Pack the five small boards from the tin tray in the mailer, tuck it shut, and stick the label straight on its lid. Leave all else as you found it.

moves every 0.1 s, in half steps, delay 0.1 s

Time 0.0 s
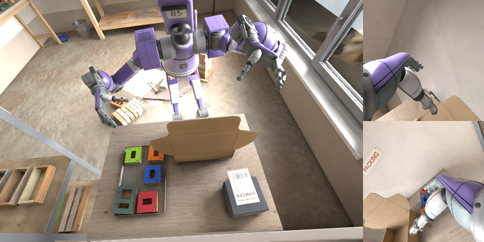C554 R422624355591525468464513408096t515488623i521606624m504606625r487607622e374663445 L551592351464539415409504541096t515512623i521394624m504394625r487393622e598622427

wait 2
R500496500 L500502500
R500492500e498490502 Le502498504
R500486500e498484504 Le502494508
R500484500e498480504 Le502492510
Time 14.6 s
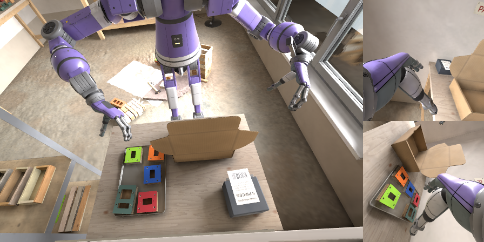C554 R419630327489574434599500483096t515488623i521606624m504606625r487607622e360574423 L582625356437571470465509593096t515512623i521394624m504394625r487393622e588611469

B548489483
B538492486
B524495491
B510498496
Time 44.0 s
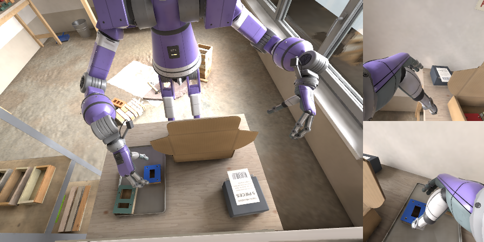C554 R447652302542591503508500400082t515498624i524595626m506595625r490540566e386615390 L574625331435571473470509595096t515512623i521394624m504394625r487393622e586611439

R512562505
R516570505
R514558503500500500500
R508536500
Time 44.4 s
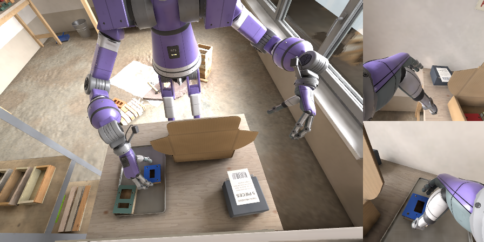C554 R449662303542591503508500400082t515498624i524595626m506595625r490540566e390618391 L574625331435571473470509595096t515512623i521394624m504394625r487393622e586611439

hold
R500500500
Rt500504500i500499500m500497500
Rt500509500i500493500m500491500
Rt500506500i500489500m500489500
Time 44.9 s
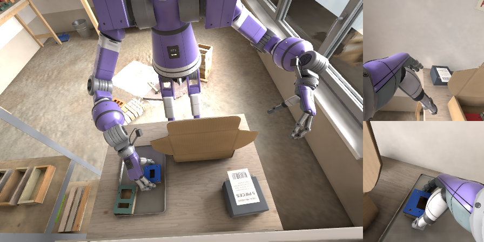C554 R450667303542591503508500400082t515499624i524595626m506595625r490540566e391620391 L574625331435571473470509595096t515512623i521394624m504394625r487393622e586611439

Rt500505500m500495500
Rt500501500i500502500m501500500
Rt501510501i500501500m500498500
Rt501516500i499497500m500494499r500500497
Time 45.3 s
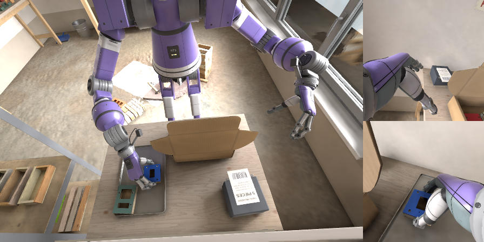C554 R450667303542591503508500400070t515503624i524588626m506588625r490540566e391620391 L574625331435571473470509595096t515512623i521394624m504394625r487393622e586611439

Rt501520499i499492500m500491499
R500496500t500518499m500490499r500500497
R500474500i500491500m500489499r500500497
R500448500
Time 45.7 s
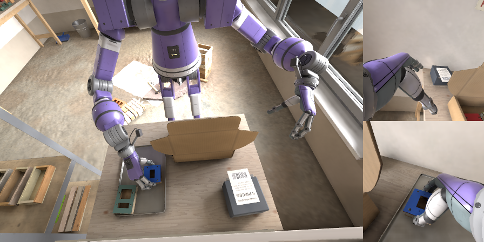C554 R450667303542591503508500400067t515507625i523589626m506589625r490540563e391620391 L574625331435571473470509595096t515512623i521394624m504394625r487393622e586611439

R500436500r500500497
R500440500
R500462500r500501497
R498486500
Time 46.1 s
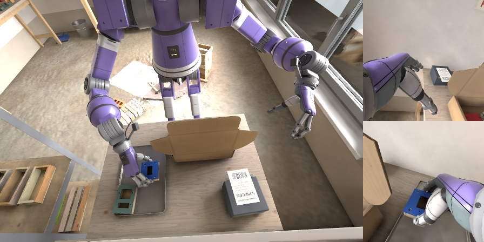C554 R450655303542591503508500400067t515507625i524588626m507589625r490540559e389617390 L574625331435571473470509595096t515512623i521394624m504394625r487393622e586611439

hold
R500500500r500501499
R498498506
R480492539
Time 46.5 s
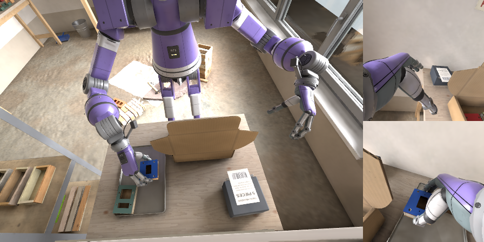C554 R450653303542591503508500400067t515507625i524588626m507589625r490542557e388617390 L574625331435571473470509595096t515512623i521394624m504394625r487393622e586611439

R463484574r500501499e437480559
R454478594
R452478598
R452478598
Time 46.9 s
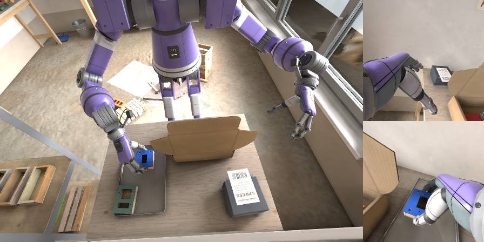C554 R444650316542591503508499400067t515507625i524588626m507588625r490543556e378613400 L574625331435571473470509595096t515512623i521394624m504394625r487393622e586611439

R458478598
R478478597502502498500
R504478592
R547484566
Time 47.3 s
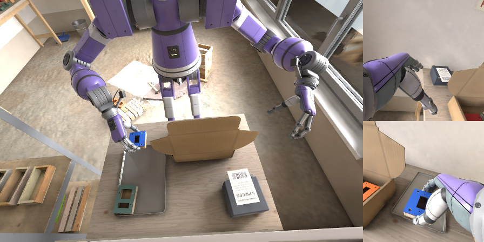C554 R435646336542591503507500400067t515507625i524588626m507589625r490543556e364601417 L574625331435571473470509595096t515512623i521394624m504394625r487393622e586611439

R585490534
R604496506500502500500
R608498493
R611498489
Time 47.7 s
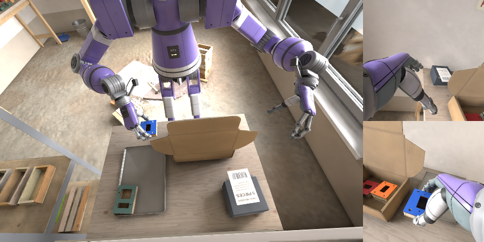C554 R447643345543590503506500400067t515507625i524588626m507588625r490543556e371611418 L574625331435571473470509595096t515512623i521394624m504394625r487393622e586611439

R611498487
R609498489
R609500489
R607500489e600532454
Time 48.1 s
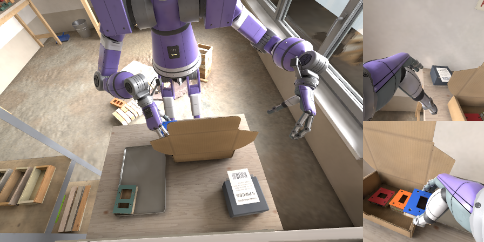C554 R470643343542591502506500400067t515507625i524588626m507588625r490543556e393627407 L574625331435571473470509595096t515512623i521394624m504394625r487393622e586611439

R609498489500500500500e602522456
R607498489500502500500e602516462
R607500489e599508470
R603514490t502518499m499490499e589504478
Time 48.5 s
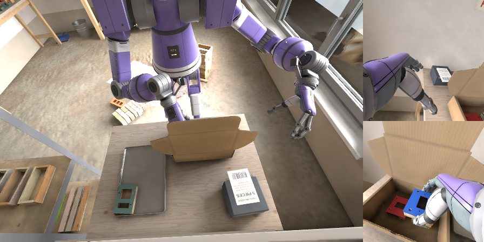C554 R496643340542591502505500400067t515507625i524588626m507588625r490543556e415633398 L574625331435571473470509595096t515512623i521394624m504394625r487393622e586611439

R586526492e571502489
R552556494e536506508
R518574497e501508520
R500574500e487508523
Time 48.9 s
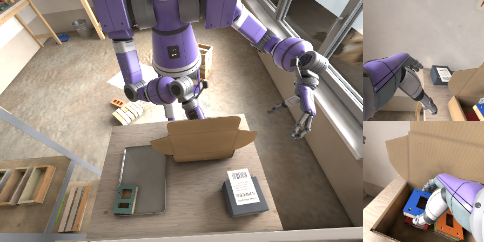C554 R514649339542591502505500400067t516507625i524588626m506588625r490543556e430633395 L574625331435571473470509595096t515512623i521394624m504394625r487393622e586611439

R496558502t500513499i500494500m500492499e489506518
R498530500t500504500i500498500m500497500
Rt500499500i500501500m500501500
Rt500499500i500502500m500502500
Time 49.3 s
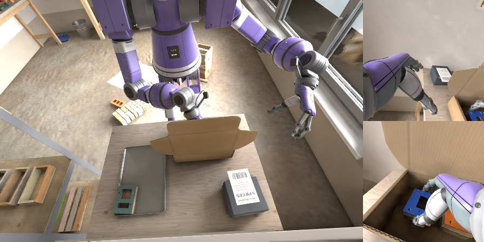C554 R514661339542591502505500400068t516506624i524589625m506588625r490543556e428635399 L574625331435571473470509595096t515512623i521394624m504394625r487393622e586611439

Rt500499500i500502500m500502500
Rt500498500i500502500m500502500
Rt500495500i500504500m500504500r500499502
Rt500496500i500503500r500499505
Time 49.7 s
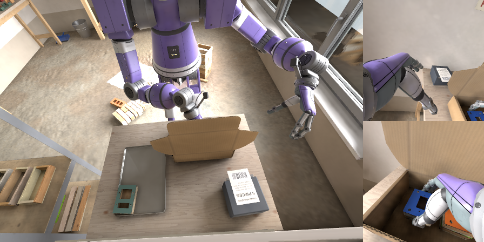C554 R514661339542591502505500400072t516504624i524591626m506591625r490543556e428635399 L574625331435571473470509595096t515512623i521394624m504394625r487393622e586611439

Rr500497506
Rr500498506
Rr500499505
Rt499500500
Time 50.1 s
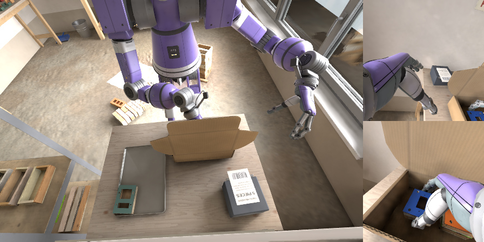C554 R514661339542591502505500400079t516500624i524594626m506594625r490541561e428635399 L574625331435571473470509595096t515512623i521394624m504394625r487393622e586611439

Rr500500502
hold
hold
R500454500
R496412500498500502500t500499500i500501500m500501500
